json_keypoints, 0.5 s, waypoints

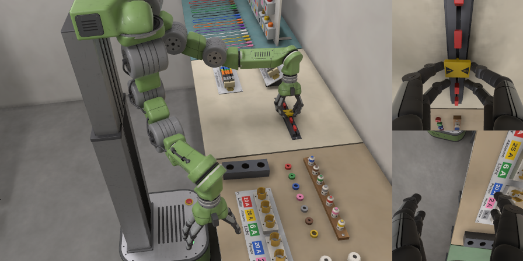R 220 -562 142, 0 0 -100, 98 22 0, 126, tips 18 -74 147, 18 74 147, -18 74 147, -18 -74 147. L 628 72 34, 0 -20 -98, 100 0 0, 42, tips 19 28 148, 18 -30 148, -18 -21 147, -18 21 147. Base. Camera 190 -1174 1057, 2 76 -65, 99 -8 -7
{"right": {"points": [220.2, -562.1, 261.7, 148.9, -577.4, 141.6, 291.6, -545.8, 141.8], "thumb": [18.4, -73.9, 146.7], "index": [18.4, 73.7, 146.7], "middle": [-18.4, 73.7, 146.7], "ring": [-18.4, -73.7, 146.7]}, "left": {"points": [627.4, 95.5, 151.7, 658.9, 71.8, 34.2, 596.7, 71.7, 34.0], "thumb": [18.6, 28.2, 147.7], "index": [18.4, -30.0, 147.8], "middle": [-18.4, -20.5, 146.7], "ring": [-18.4, 20.7, 146.8]}, "base": [0.0, 0.0, 0.000]}

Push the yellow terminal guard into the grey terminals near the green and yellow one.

{"right": {"points": [220.2, -561.3, 262.1, 149.2, -577.7, 142.0, 291.4, -544.4, 142.2], "ring": [-18.4, -73.6, 146.7]}, "left": {"points": [627.7, 94.4, 171.9, 650.2, 71.7, 54.1, 605.4, 71.8, 54.0], "thumb": [18.7, -2.5, 134.4], "index": [18.4, 14.7, 126.5], "middle": [-18.4, 12.3, 128.9], "ring": [-18.4, -12.6, 128.9]}}
